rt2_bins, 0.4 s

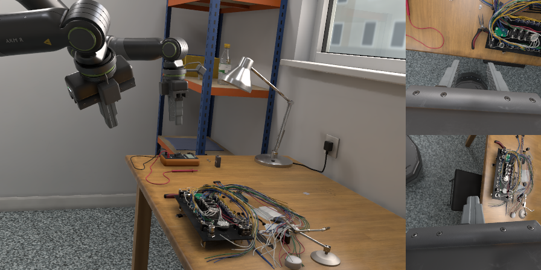R 591 111 324, -14 55 -82, 51 76 42, 0. L 488 559 256, 7 8 -99, 74 -68 0, 49. Camera 1090 -544 488, -41 89 -21, 90 43 10

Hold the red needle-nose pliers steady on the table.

0 128 128 115 128 128 128 255 128 128 114 128 128 128 141
